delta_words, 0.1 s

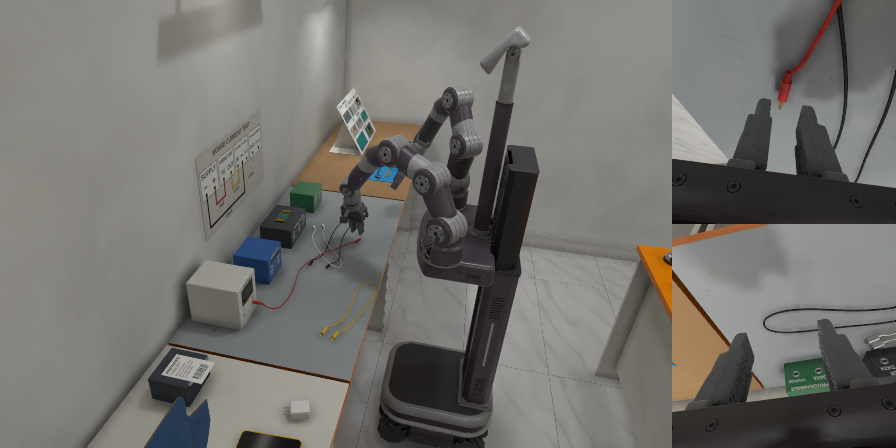R 269 910 1926, -41 90 11, -25 0 -97, 60. L 102 1012 1703, 17 96 22, -80 0 60, 26. Base. Camera 1869, 1 50 87, 100 -2 0

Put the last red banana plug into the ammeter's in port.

R right 0 L down 4 tipaway 0 B500500500
